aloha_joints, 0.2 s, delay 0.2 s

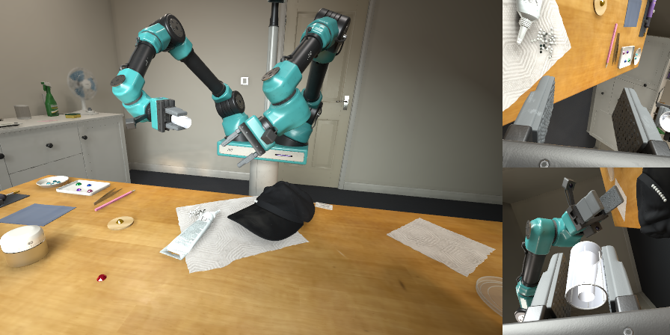R joints 8 42 90 77 63 -39, 670 -146 996, 32 94 -14, -11 -11 -99, 31. L joints -8 49 82 48 35 -25, 727 43 929, 30 -73 -62, 0 -65 76, 58. Camera 1306 229 1089, -93 -22 -31, -24 97 4
[-0.134, 0.853, 1.438, 0.838, 0.612, -0.433, 0.61, 0.142, 0.730, 1.576, 1.338, 1.102, -0.679, 0.33]

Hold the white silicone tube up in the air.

[-0.226, 0.912, 1.414, 0.348, 0.544, -0.045, 0.61, 0.175, 0.644, 1.637, 1.292, 0.988, -0.679, 0.30]
